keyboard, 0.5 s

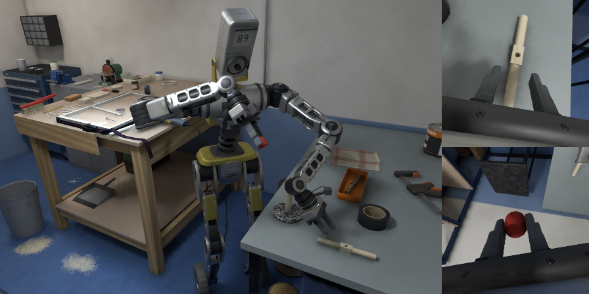R 108 396 888, 45 68 -58, 44 39 81, 31. L 375 779 935, 60 73 -33, -49 0 -87, 44. Base. Camera 845, -1 42 91, 100 3 0

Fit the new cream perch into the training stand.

R> x31 L> d11 f35 s6
